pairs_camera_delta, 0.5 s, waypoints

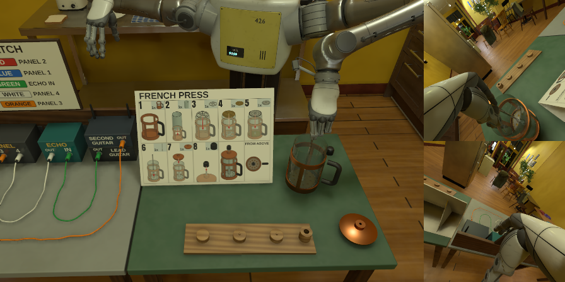R -337 -315 1073, 2 74 67, -30 64 -71, 104, tips 9 -10 133, 25 112 135, 7 113 135, -11 113 131. L 286 -16 916, 7 76 65, 22 -65 73, 0, tips 18 -42 121, 19 -58 123, 7 -49 68, -11 -47 60. Base. Camera 803, -2 -74 -67

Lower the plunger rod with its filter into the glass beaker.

R: position x=+0 y=+0 z=+0 rotation rx=+0.1 ry=+0.0 rz=+0.0 | L: position x=+1 y=+2 z=+0 rotation rx=-0.1 ry=+13.7 rz=+13.2 thumb thumb_x=-1 thumb_y=-25 thumb_z=-13 index index_x=+5 index_y=+22 index_z=-15 middle middle_x=+0 middle_y=+0 middle_z=+0 ring ring_x=+0 ring_y=+1 ring_z=+0 | base forward=+0 left=+0 turn_left=+0.0
